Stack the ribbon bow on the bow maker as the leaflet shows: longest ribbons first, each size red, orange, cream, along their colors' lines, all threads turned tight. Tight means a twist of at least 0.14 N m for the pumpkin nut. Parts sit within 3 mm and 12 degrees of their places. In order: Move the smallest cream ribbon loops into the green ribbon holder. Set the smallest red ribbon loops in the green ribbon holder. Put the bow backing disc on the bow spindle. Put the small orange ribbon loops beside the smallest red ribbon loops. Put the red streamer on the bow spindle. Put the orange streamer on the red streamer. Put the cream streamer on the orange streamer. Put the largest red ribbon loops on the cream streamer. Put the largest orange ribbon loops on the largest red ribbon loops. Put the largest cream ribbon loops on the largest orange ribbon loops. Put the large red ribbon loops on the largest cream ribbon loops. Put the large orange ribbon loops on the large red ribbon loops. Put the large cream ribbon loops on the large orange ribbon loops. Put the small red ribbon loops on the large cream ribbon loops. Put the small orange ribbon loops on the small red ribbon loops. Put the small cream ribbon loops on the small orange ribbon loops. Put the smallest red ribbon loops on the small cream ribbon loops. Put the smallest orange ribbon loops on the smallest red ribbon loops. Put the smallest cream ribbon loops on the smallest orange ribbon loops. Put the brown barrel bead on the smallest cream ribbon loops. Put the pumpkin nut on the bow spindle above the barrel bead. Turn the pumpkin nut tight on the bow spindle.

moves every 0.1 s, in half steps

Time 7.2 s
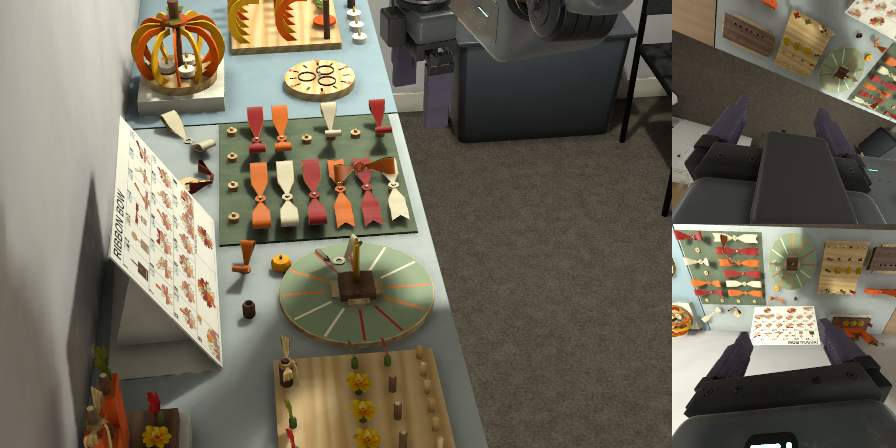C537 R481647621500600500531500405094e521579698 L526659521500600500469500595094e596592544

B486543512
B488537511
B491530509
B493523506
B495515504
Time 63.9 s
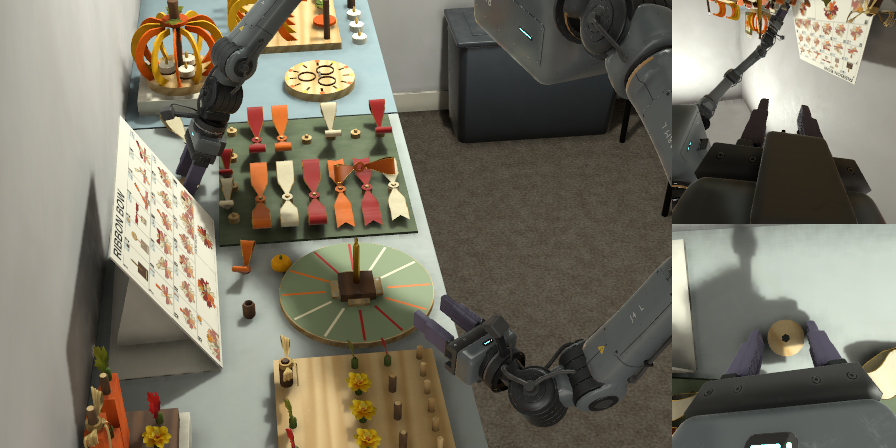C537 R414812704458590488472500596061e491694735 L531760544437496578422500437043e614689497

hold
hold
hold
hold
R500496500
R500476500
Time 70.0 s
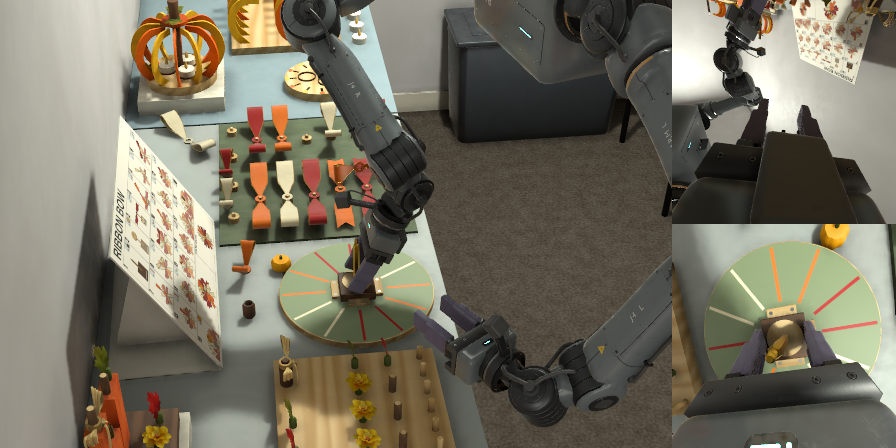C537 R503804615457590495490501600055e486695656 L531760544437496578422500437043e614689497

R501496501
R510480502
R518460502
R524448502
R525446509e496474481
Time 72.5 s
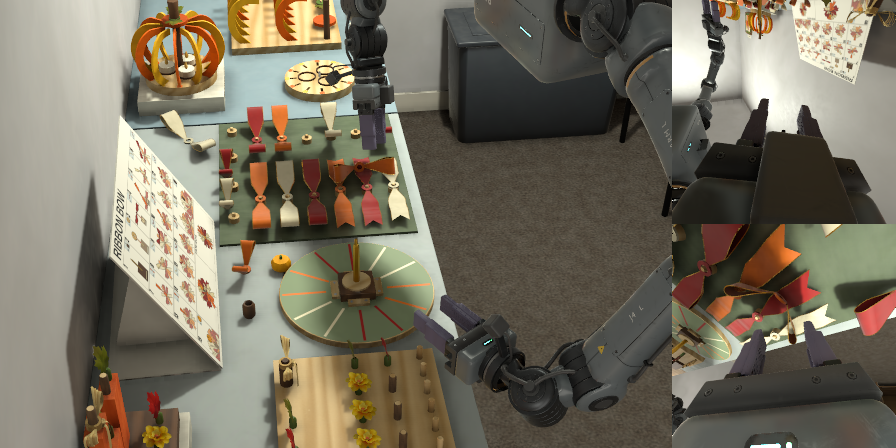C537 R515795712507593463534533588055e527665771 L531760544437496578422500437043e614689497

hold
hold
hold
R516512496500500500474
R531526490499500499500
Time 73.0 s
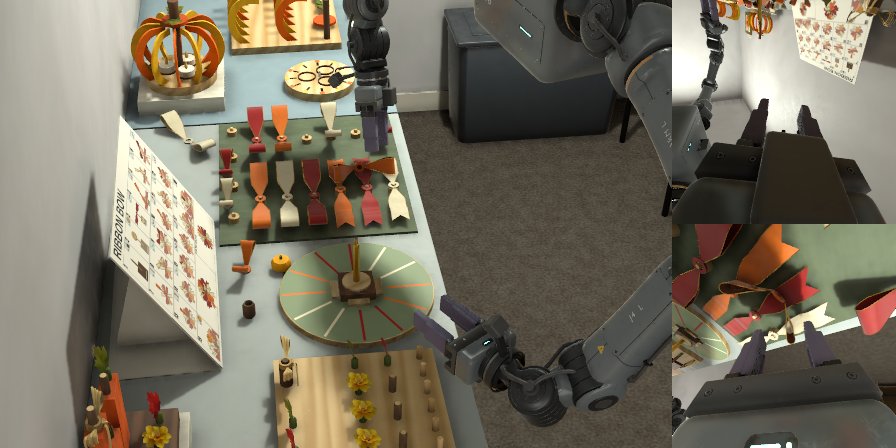C537 R517797712507593463534533588055e526665771 L531760544437496578422500437043e613689497

R533534486
R526538484
R515534486e474528483
R506526489e488526490
R503516494
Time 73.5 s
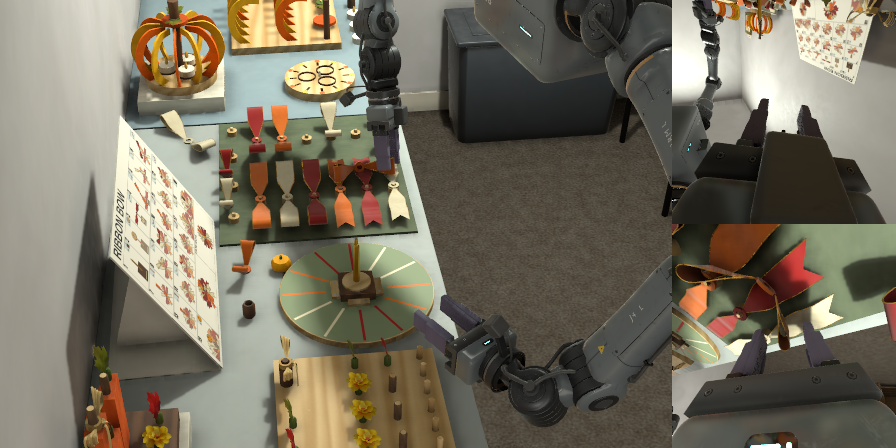C537 R522805708508592463534533588052e518672766 L531760544437496578422500437043e614689497

hold
hold
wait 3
R501500501500500500495 L500500500500500500506
hold
R500500500
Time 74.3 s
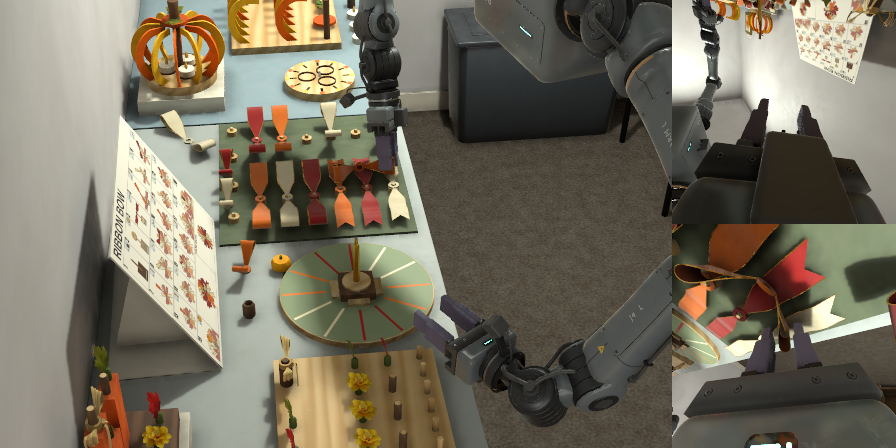C537 R522806708507592463534533588029e518673766 L531760544437496578422500437048e613689497

hold
R500500500500500500495
R500500500
R500500500500500500495
hold
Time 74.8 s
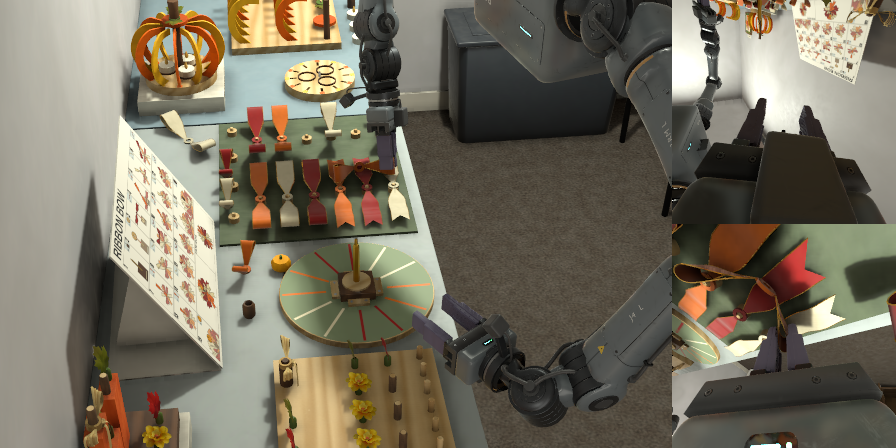C537 R522806708507592463534533588014e518673766 L531760544437496578422500437049e613689497

R500500500500500500496
hold
R500500500500500500496
hold
R500488500500500500505 L500500500506500495500
R499466499 L500500500513500485500
R495442486500494500500 L500500500522502471500
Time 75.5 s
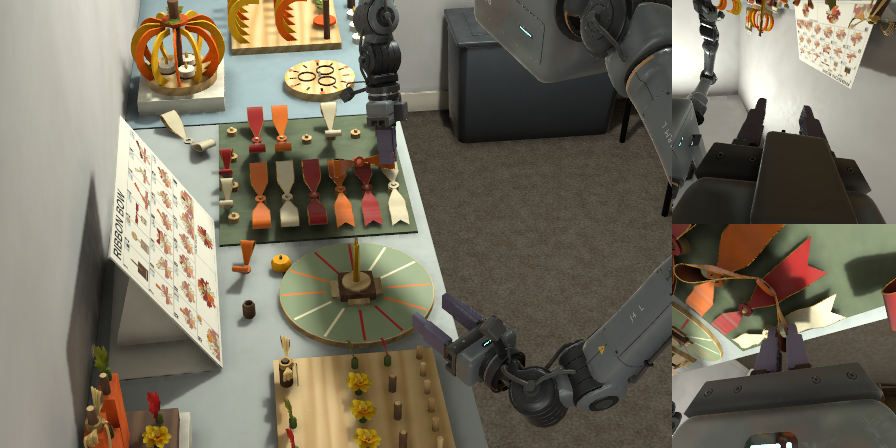C537 R522801707508593463533533588014e520670768 L531760544437496577423511438049e614689497

R486424461501486499500 L500500500533504459500
R475424435506474500500 L500500500540502452500
R470434418508456503500 L500500500543502449500
R469444408510442505500 L500498500543504446500
R465452404511438506500 L499498499544504445500
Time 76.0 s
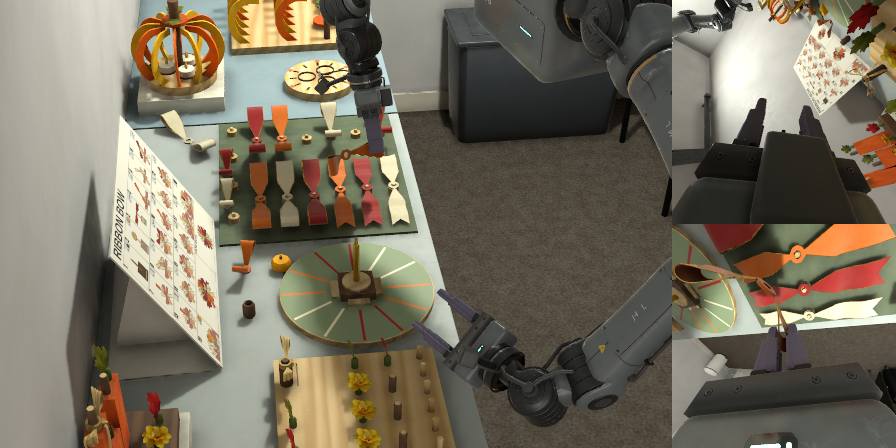C537 R515783690516595472502528596014e515669765 L531760544437496578437562453049e615689498

R461458402510438507500 L500500497544502445500
R461458402510436507500 L500502500544502445500
R463458401510438510500 L500500500543504446500
R463458401508438512500 L500500500541504448500
R461460402505438512500e413490362 L501500499536502456500
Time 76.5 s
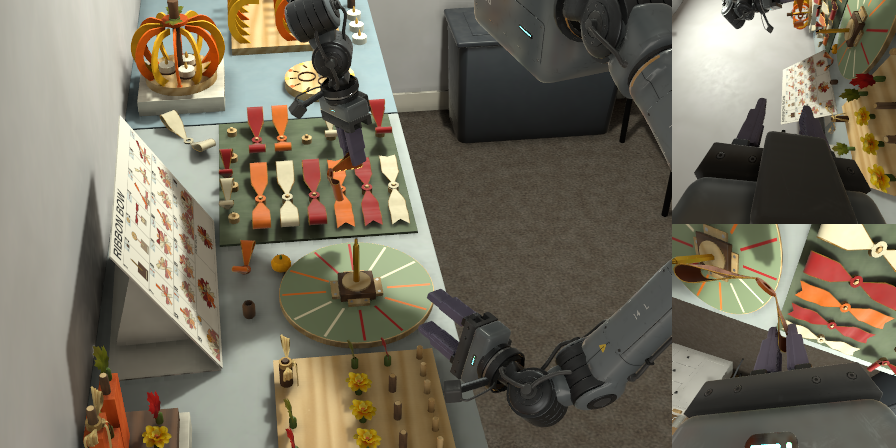C537 R503770659518598493439517578014e485676736 L531760544437496578484598493049e617690498

R458460402504438510500e427472363 L500500500527500467500
R460460401502438511500e443458362 L493500510516500479500
R460464398501438513500e457442363 L482498525507500490500
R458470397498438513500e473446372 L469496546500500497500
R456476394497438514500 L454496565
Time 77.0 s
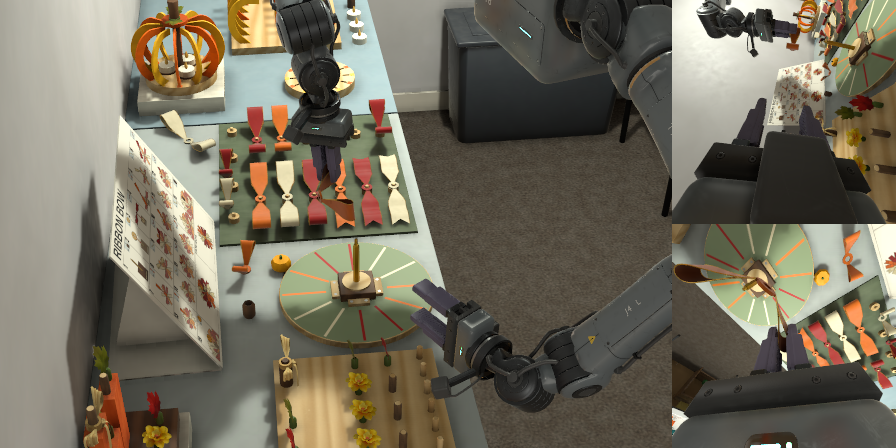C537 R493761634508600502406507534014e470664698 L527759550437496577498600503049e616691499

R456484394495444513500 L445496579496500498500
R457490395495450510500 L440496586
R465496410496464507500 L440496583497498497500
R477498434497482503500 L445496579497498497500e463530510
R487500463499494501500 L455496566
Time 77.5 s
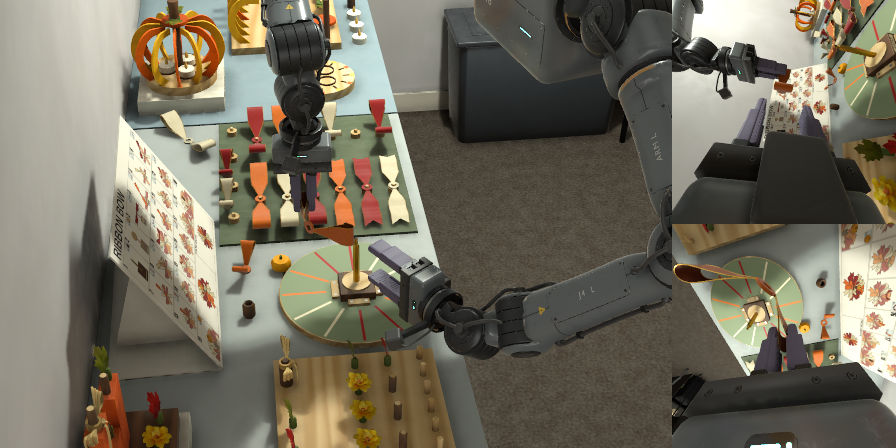C537 R482758607500600500400500495014e471660674 L510758574436499577499600501049e608700501

R493500484 L467496547
L482500528499500499500
hold
hold
hold
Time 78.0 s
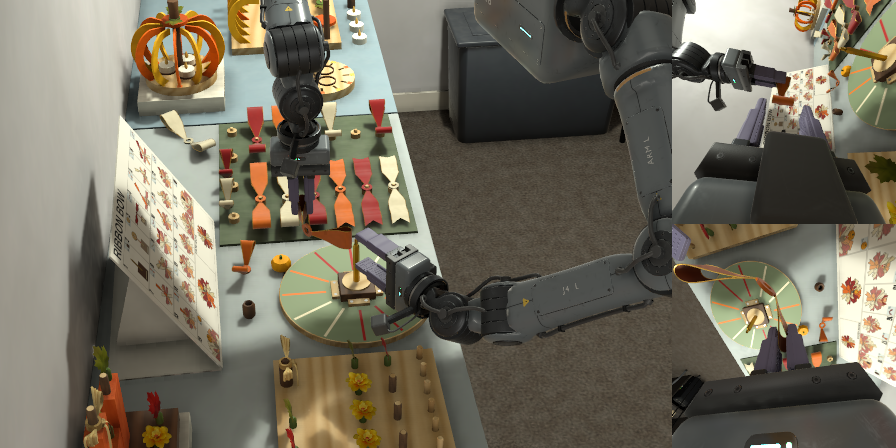C537 R482759606500600500400500495014e472660673 L506758579436500577500600500049e604703502

hold
hold
hold
hold
L488498511
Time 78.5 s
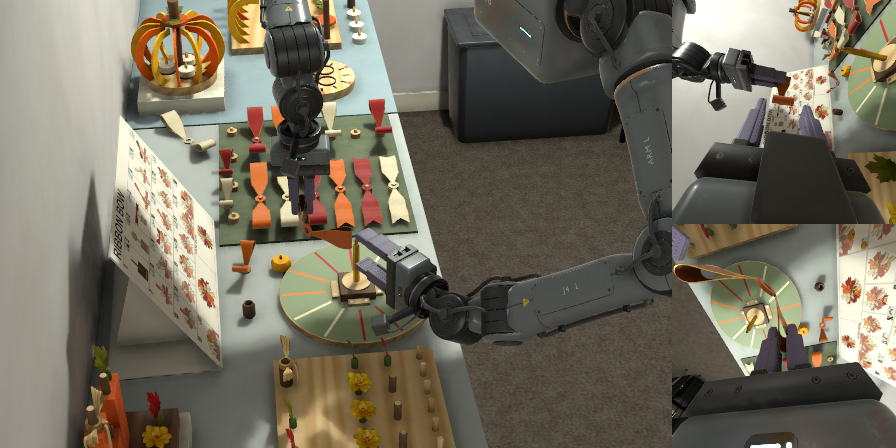C537 R482759606500600500400500495014e472660673 L506758579436500577500600500049e604703502

L477498522497502500500
L472498529
R500500500 L474498527
L479500525
L484500518
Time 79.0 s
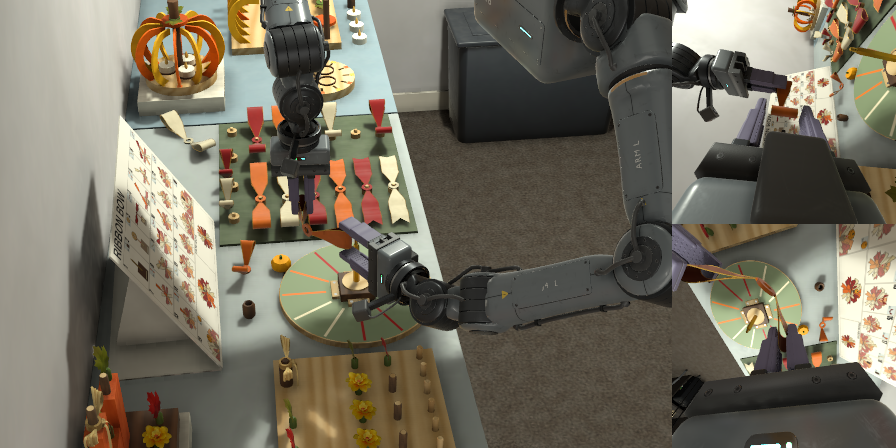C537 R482759607500600500400500495014e472660673 L499757587437501577500600499049e599707505

L491500511
L497500503499500501500
hold
hold
L500500500500500500495
hold
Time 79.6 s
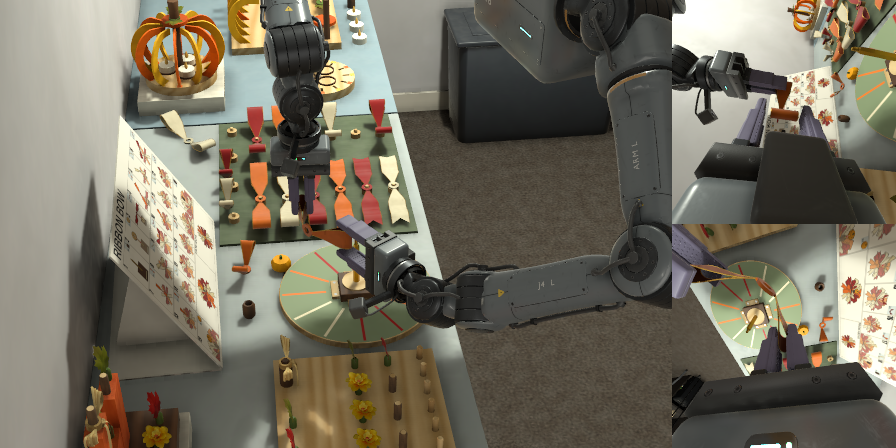C537 R482759606500600500400500495014e472661673 L499757587437501578499600498049e598708505

hold
hold
L500500500500500500495
hold
L500500500500500500495
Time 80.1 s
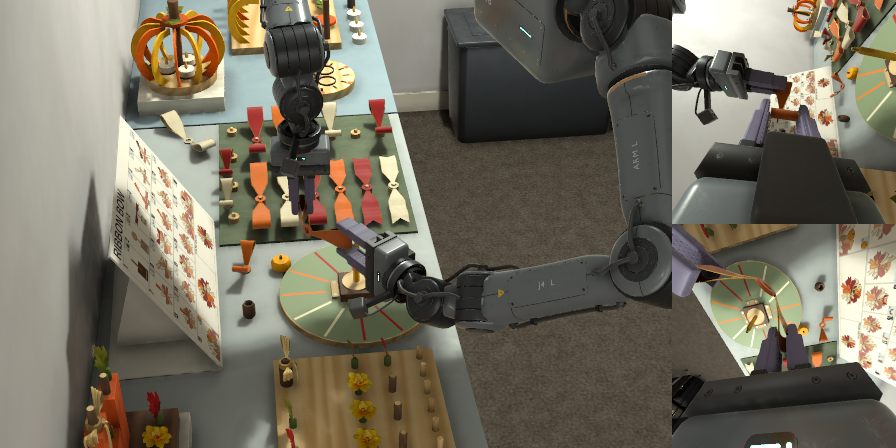C537 R482759606500600500400500495014e472661673 L499757587437501578499600498035e598708505

hold
L500498500500500500495
hold
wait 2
R500502500500500500534
hold
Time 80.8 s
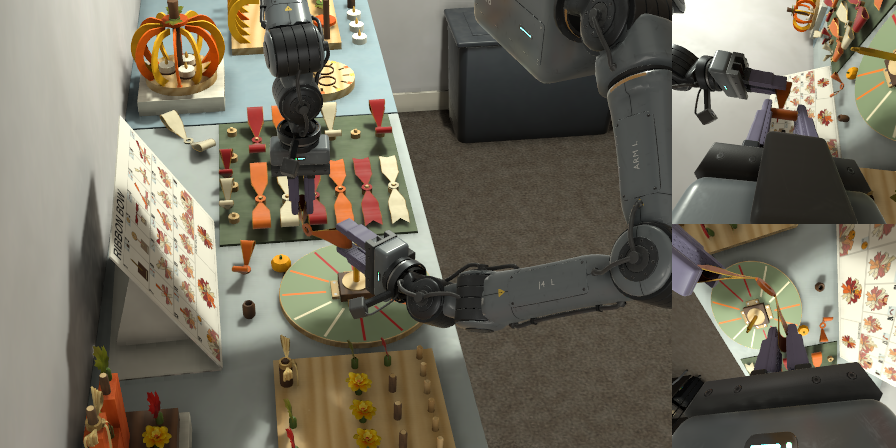C537 R482759606500600500400500495014e472661673 L499757587437501578500600498034e598708505

hold
hold
hold
hold
R500488500
